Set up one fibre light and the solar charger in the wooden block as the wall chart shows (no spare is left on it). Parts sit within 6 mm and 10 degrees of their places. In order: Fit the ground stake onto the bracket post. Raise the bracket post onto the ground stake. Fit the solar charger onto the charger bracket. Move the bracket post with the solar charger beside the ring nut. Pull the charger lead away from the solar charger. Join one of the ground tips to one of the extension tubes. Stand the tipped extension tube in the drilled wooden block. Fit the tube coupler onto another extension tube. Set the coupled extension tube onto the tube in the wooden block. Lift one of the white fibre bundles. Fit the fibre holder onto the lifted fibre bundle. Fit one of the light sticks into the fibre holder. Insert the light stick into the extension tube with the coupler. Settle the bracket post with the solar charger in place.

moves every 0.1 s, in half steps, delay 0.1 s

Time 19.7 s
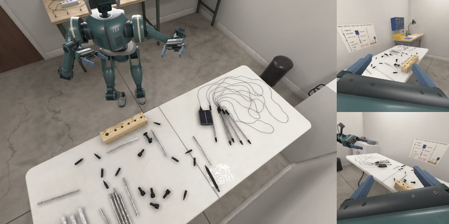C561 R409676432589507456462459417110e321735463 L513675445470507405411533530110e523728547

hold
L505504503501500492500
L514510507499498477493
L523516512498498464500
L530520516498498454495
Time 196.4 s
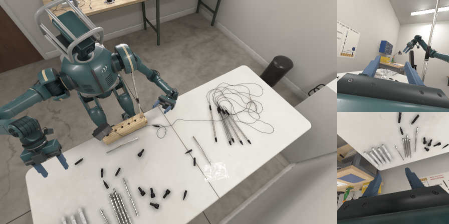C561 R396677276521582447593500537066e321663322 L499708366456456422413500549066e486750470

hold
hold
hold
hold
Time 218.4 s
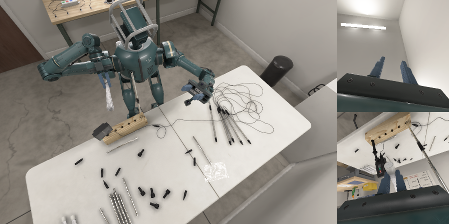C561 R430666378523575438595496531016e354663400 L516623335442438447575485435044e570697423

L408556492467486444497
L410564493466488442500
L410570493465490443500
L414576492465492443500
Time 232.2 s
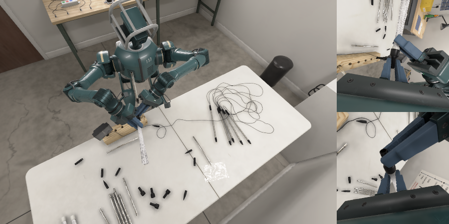C561 R472677327559577477580440506016e388674376 L470675342437559449446420474012e554658425

R501498502 L502500496
R501500502503498500500
R501498504
hold
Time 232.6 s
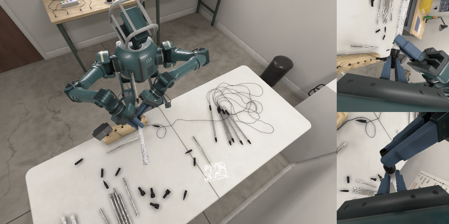C561 R472677327559577477580441507016e388674376 L470675342437558449446420475012e554658425

R500500503
R500500500 L500500500497502500500
R502500499 L500500503
R500500497502500499500
R500500497 L498500504
R499500496500500500500 L497500505
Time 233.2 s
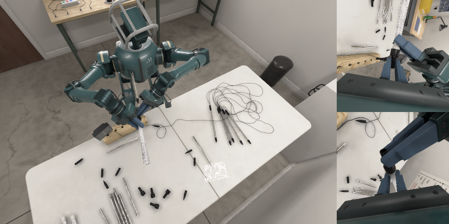C561 R473677327560577477580440508016e388674376 L470675342437558448446420475012e554658425

hold
L497500505500504500500
hold
hold
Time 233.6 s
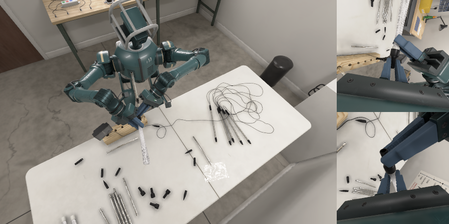C561 R473677327559577477580441508016e388674376 L470675342437558449446419475012e554658425

R499502498 L498500504
R500500500 L498500501500502500528
R500500500
R500500500
hold
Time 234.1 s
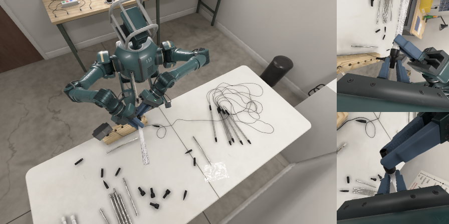C561 R473677327559577477580440508016e388674376 L470675342437558449446420475028e554658425

hold
hold
L504498502
L517486514
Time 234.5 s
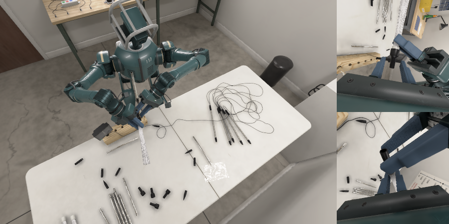C561 R473677327560577477580440508016e388674376 L470675342437558449446419476040e554658425

L535474525499500498500
L562480529493504495500
L583500523488510492500
L600530512485514489500e565540539
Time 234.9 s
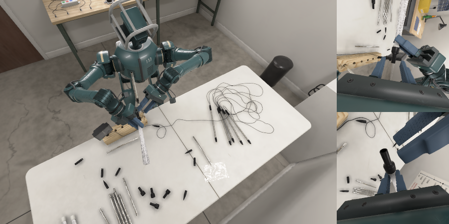C561 R472677327560577477580440508016e388674376 L480671347437558448444420479040e563660432

L608554502483516486500
L611568497480518483500
L614570494480520483500
L611568494480518483500
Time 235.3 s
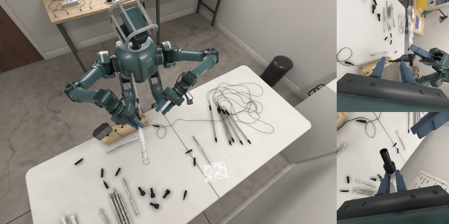C561 R473677327560577477580440508016e388674376 L503683348437558448434425497040e576673439

L614568494480516480500
L614570494485512471500
L615572496490508461500e518516527
L617574495492508454500
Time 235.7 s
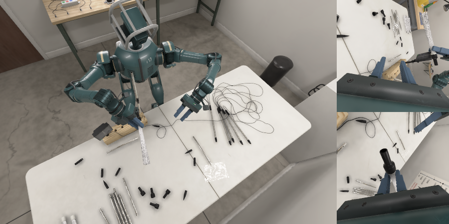C561 R473677327560577477580440508016e388674376 L527698347442563448422439513040e583682446

L620572495495506454500
L622574495499502459500
L620572495504496465500
L621572496507490468500
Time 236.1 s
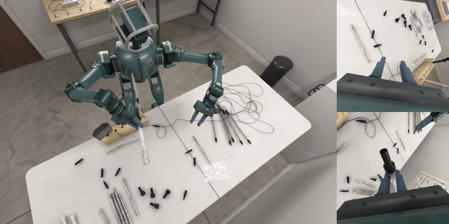C561 R473677327560577477580440508016e388674376 L553713347462577448407466517040e585685448

L621572496508486469500e501502502
L621570496509484471500e499504496
L615568496509484471500e497508487
L597576499509486474500
